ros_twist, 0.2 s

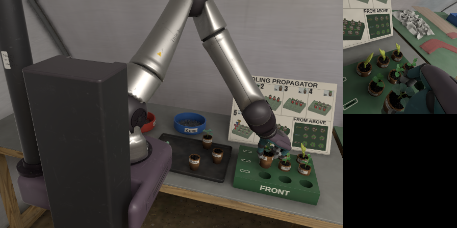R 378 -368 132, 21 13 -97, 50 -86 0, 33, tips 15 22 124, 24 70 125, 6 70 125, -10 43 56, -22 42 51. Base. Camera -483 -274 662, 86 25 -44, 29 -96 3

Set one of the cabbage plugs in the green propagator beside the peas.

twist: {linear: {x: -0.006, y: -0.001, z: -0.032}, angular: {x: 0.00, y: 0.00, z: 0.00}}
gripper: {position: 0.018}
thumb: {thumb_x: 0.000, thumb_y: 0.000, thumb_z: 0.000}
index: {index_x: 0.000, index_y: 0.000, index_z: 0.000}
middle: {middle_x: 0.000, middle_y: 0.000, middle_z: 0.000}
ring: {ring_x: 0.000, ring_y: 0.000, ring_z: 0.000}
little: {little_x: 0.000, little_y: 0.000, little_z: 0.000}
cmd_vel: {linear: {x: 0.000, y: 0.000}, angular: {z: 0.00}}
